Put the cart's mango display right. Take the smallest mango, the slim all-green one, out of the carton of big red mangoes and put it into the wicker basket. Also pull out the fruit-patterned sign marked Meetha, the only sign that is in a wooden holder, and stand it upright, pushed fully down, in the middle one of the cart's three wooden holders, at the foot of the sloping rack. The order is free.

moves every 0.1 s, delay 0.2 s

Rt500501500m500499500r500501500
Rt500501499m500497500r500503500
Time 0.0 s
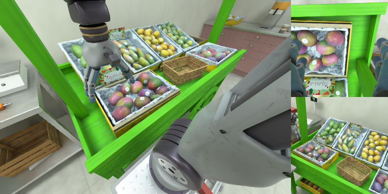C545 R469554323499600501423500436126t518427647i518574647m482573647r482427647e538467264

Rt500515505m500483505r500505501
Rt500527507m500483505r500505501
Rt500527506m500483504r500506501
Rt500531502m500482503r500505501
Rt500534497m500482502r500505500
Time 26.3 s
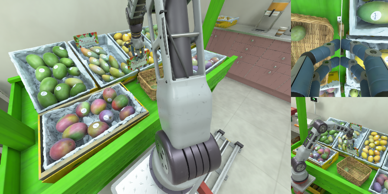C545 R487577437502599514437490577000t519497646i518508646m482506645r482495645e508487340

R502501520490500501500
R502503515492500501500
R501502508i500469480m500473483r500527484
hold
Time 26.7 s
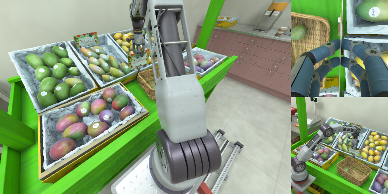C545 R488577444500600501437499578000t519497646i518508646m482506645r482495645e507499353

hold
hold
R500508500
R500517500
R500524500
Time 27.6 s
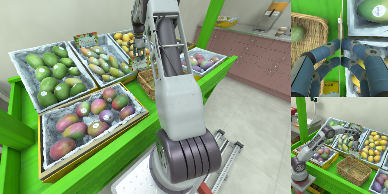C545 R488587445500600500437500578000t519497646i518507646m482506645r482495645e507502355

hold
hold
hold
Rt500511495i500483492m500485493r500514493
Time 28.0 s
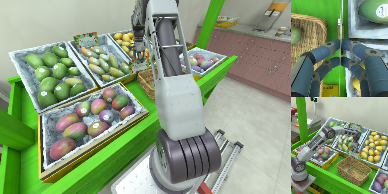C545 R488589445500600501437499578000t519495646i518509646m482507646r482493646e507503356

R500502500t500500499i500499500m500499500r500501500
R500501500t500499500i500501500m500501500r500499500
R500500500
R500491500t500500499
R500480500t500499500i500500499m500501500r500500499
R500467499t500495500i500504500m500504500r500496500
R501461496t500489500i500510500m500510500r500490500
R506459486t500486500i500513500m500513500r500487500
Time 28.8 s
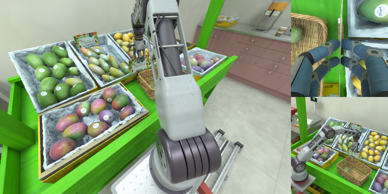C545 R488583444500600500437500578001t519493646i518510646m482509646r482492646e507501354

R511462476t500487500i500512500m500513500r500487500
R513468472m500508501r500492501
R510475475t500497500i500503501m500503501
R506486485i500500501
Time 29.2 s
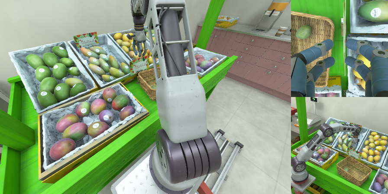C545 R491567436500600501437499578030t519478646i518523646m482522646r482478646e510491345

hold
R501501500i500499500
hold
hold
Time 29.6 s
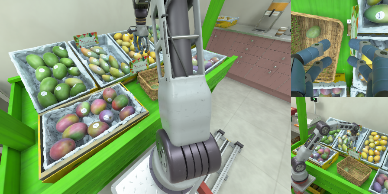C545 R493564432500600501437499578031t519477646i518524647m482523647r482477647e511488341

hold
hold
hold
hold
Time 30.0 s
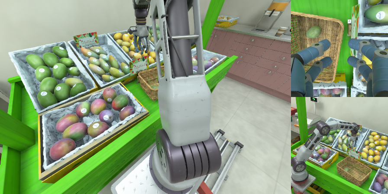C545 R493564432500600501437499578030t519477646i518523647m482523647r482477647e511488341

hold
hold
hold
hold
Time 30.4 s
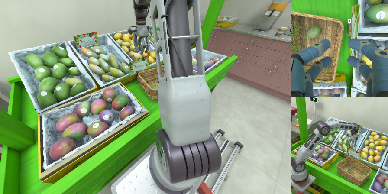C545 R493564432500600501437499578030t519477646i518523647m482523647r482477647e511488341

done
